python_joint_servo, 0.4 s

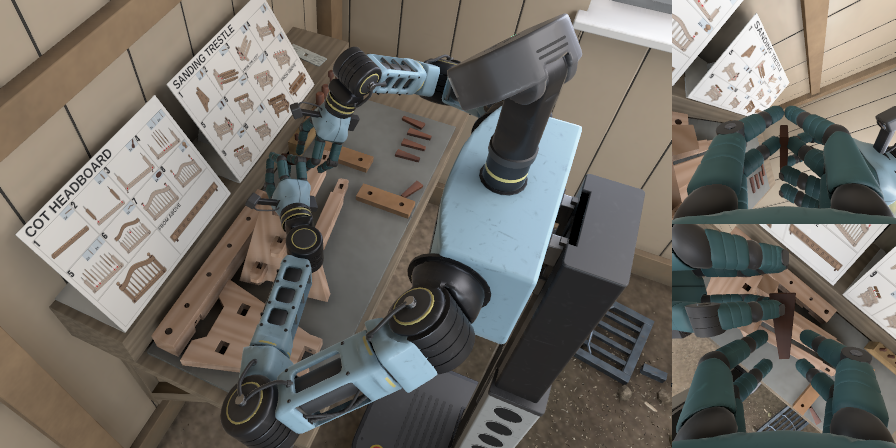R joints 50 43 -40 130 -114 101 -63, 431 -113 340, 32 27 -91, 64 -77 0, 32, tips 19 -24 131, 19 24 131, -19 21 131, -19 -21 131. L joints 54 43 -83 124 149 29 66, 474 -63 359, 64 -77 0, -32 -26 91, 0, tips 19 8 131, 19 -8 131, -19 -10 128, -19 11 128. Torso joints 814. Base. Camera 37 609 1201, 26 -55 -80, -91 -42 0
right.servo_j([0.872, 0.743, -0.695, 2.274, -1.996, 1.766, -1.107])
right.gripper.move(0.032)
right.move_thumb(0.019, -0.024, 0.131)
right.move_index(0.019, 0.024, 0.131)
right.move_middle(-0.019, 0.021, 0.131)
right.move_ring(-0.019, -0.021, 0.131)
left.servo_j([0.942, 0.746, -1.440, 2.161, 2.593, 0.505, 1.146])
left.gripper.move(0.000)
left.move_thumb(0.019, 0.008, 0.131)
left.move_index(0.019, -0.008, 0.131)
left.move_middle(-0.019, -0.010, 0.128)
left.move_ring(-0.019, 0.011, 0.128)
torso.move(0.814)
base.move(0.000, 0.000, 0.000)

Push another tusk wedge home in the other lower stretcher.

right.servo_j([0.891, 0.821, -0.654, 2.318, -1.903, 1.781, -1.072])
right.gripper.move(0.030)
right.move_thumb(0.019, -0.023, 0.131)
right.move_index(0.019, 0.023, 0.131)
right.move_middle(-0.019, 0.022, 0.131)
right.move_ring(-0.019, -0.022, 0.131)
left.servo_j([0.940, 0.745, -1.440, 2.161, 2.592, 0.505, 1.146])
left.move_middle(-0.019, 0.005, 0.120)
left.move_ring(-0.019, -0.005, 0.120)
